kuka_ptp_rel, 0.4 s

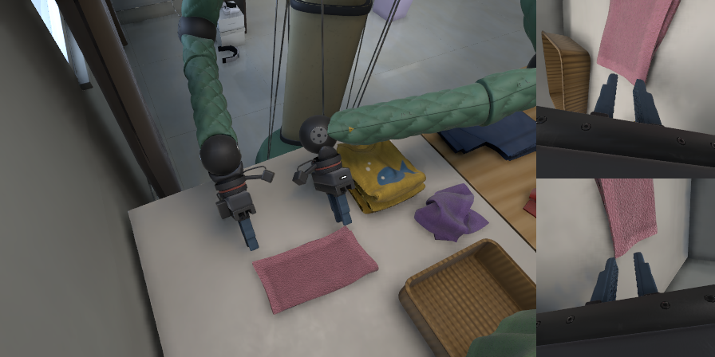R joints 6 20 -19 97 31 -46 -104, 776 -168 56, 66 39 -64, 55 33 77, 22. L joints 48 24 -95 98 1 -97 25, 691 40 55, 66 39 -64, -55 -33 -77, 22. Torso joints 936. Base. Camera 1041 -117 716, -56 -4 -83, -10 99 2

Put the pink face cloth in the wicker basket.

R: PTP_REL {A1 -0.13, A2 -0.51, A3 0.33, A4 0.33, A5 -1.10, A6 -0.86, A7 1.01}
L: PTP_REL {A1 0.28, A2 0.39, A3 0.03, A4 0.36, A5 0.47, A6 0.63, A7 -0.75}
